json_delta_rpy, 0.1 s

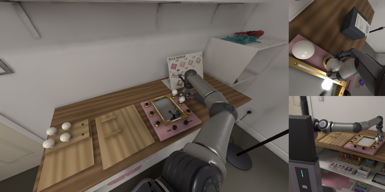R 328 -614 87, 21 43 -88, -51 -72 -47, 39, tips 13 14 104, 20 65 105, 5 65 105, -9 36 47. Base. Head -40 43. Camera 114 -57 600, 56 -47 -68, -64 -76 0

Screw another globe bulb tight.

{"arm": {"position": {"x": -1.2, "y": 0.7, "z": 0.0}, "rotation": {"roll": -0.1, "pitch": 0.0, "yaw": -11.9}, "grip": 0.30}}
